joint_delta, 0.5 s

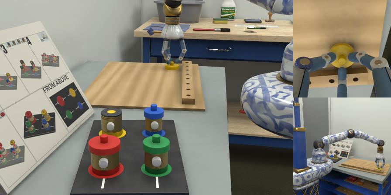R joints 33 68 -35 53 34 68 58, 482 -457 46, -1 0 -100, -50 -86 0, 28, tips 0 -22 147, 19 11 146, -19 11 147. Torso joints 580. Base. Camera 313 980 399, 18 -92 -34, -98 -19 0

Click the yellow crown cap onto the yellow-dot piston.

R501505502500501495500494t500505500i497498501m504497500 B500500500
